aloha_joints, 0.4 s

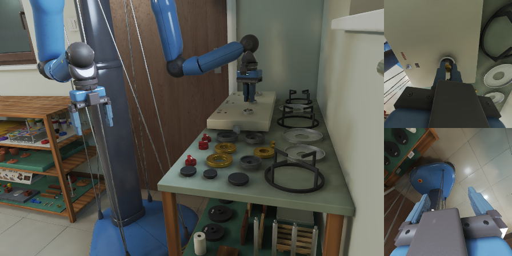R joints 2 -36 141 0 -105 -2, 215 -220 129, 0 0 -100, 0 -100 0, 94. L joints 32 0 111 0 -110 68, 374 398 111, 0 0 -100, 99 16 0, 15. Torso joints 738. Base. Camera 1044 -543 384, -70 63 -32, 68 73 -7
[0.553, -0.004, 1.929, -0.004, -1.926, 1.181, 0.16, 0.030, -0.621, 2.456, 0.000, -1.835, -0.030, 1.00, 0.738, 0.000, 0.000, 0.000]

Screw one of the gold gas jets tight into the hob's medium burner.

[0.521, -0.027, 1.895, -0.003, -1.870, 1.213, 0.00, 0.030, -0.621, 2.455, 0.000, -1.835, -0.030, 1.00, 0.738, 0.000, 0.000, 0.000]
